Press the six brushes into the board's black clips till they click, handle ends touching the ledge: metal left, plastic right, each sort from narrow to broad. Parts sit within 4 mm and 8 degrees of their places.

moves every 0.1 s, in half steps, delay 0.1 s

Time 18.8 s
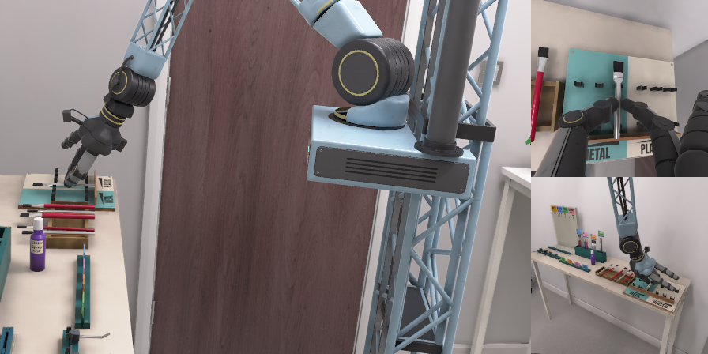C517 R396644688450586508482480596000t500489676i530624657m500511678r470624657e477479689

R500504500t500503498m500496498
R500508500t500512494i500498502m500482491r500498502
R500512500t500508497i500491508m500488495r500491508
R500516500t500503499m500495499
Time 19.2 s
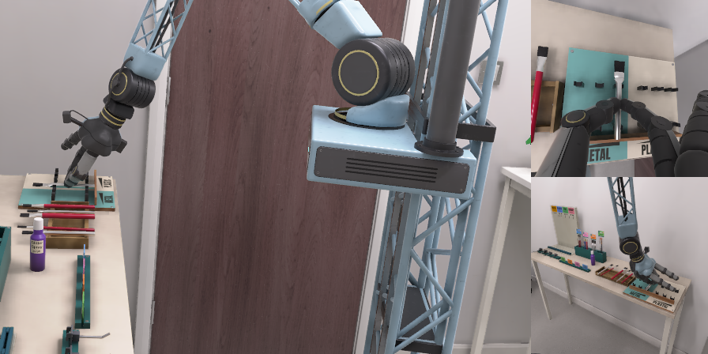C517 R395645688450586508482480596000t500491675i530623658m500508677r470623658e477479690

R502524501t500504499i500493506m500493498r500493506
R500532503t500504499i500499501m500492497r500499501
R500532503t500502500i500502498m500493498r500502498
R502532504i500503497r500503497
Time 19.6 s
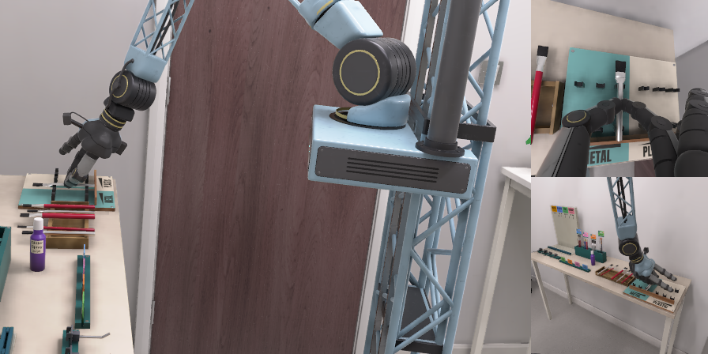C517 R395646687449586509482479596000t500494674i530616665m500509677r470616665e476481691

Ri500503497r500503497
hold
R500528506
R500512506t500498501i500505496m500496499r500505496
R502494504t500491502m500503500
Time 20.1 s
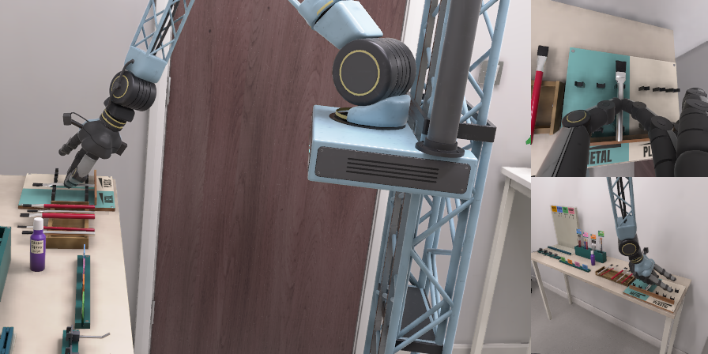C517 R395645687449586509481479596000t500494674i530613666m500510678r470613666e476480690

R501474498t500487502i500512490m500508501r500512490
R503456487t500488502m500509501
R510456455t500492501i500508493r500508493
R517470422t500497500
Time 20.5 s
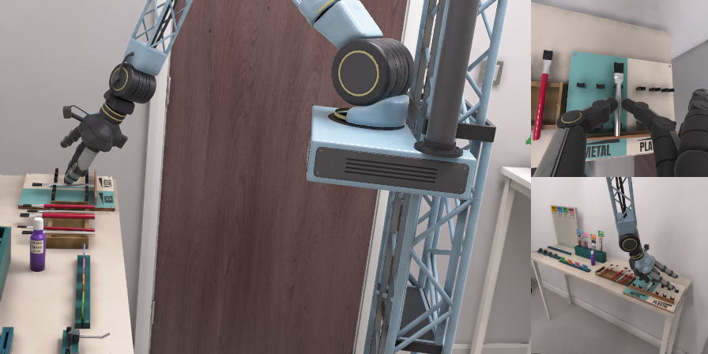C517 R396640687450586508482480596009t500483676i530622660m500515678r470622660e479475687

R521486402498498499500
R525494395
R525498395500498497500
R525502395500498497500
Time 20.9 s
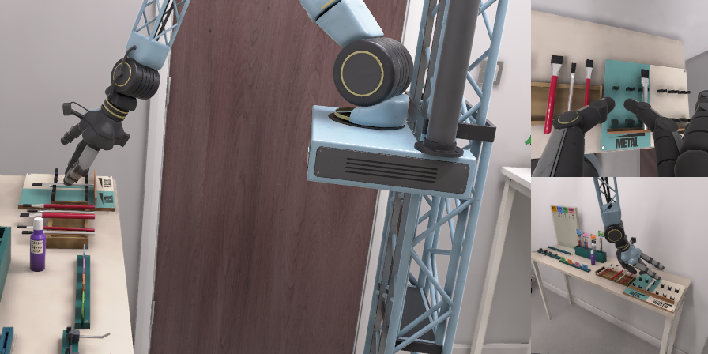C517 R401636664450586507481481596014t500480676i530625657m500518678r470625657e477468670

R523506403498498496500
R521510418
R514518435498498499500
R511524454498496499500
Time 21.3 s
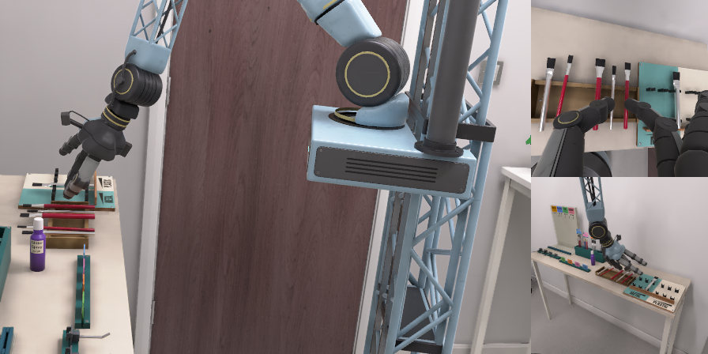C517 R405637646452587506479482596014t500480676i530625657m500518678r470625657e474467660

R505522476
R502516489498498499500
R500508497
hold
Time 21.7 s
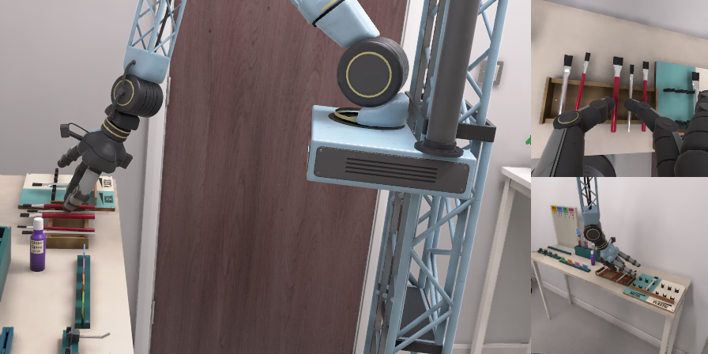C517 R407642639452588505477483596014t500480676i530625657m500518678r470625657e470471658

hold
hold
hold
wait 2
R500504497497502497500
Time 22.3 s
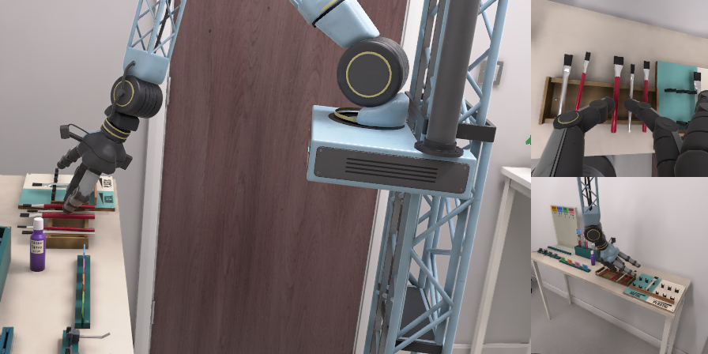C517 R407642639453588505477483596014t500480676i530625657m500518678r470625657e470471658

R500508497493504496500
R500516497490504496500
R498520499491502498500
R497522500
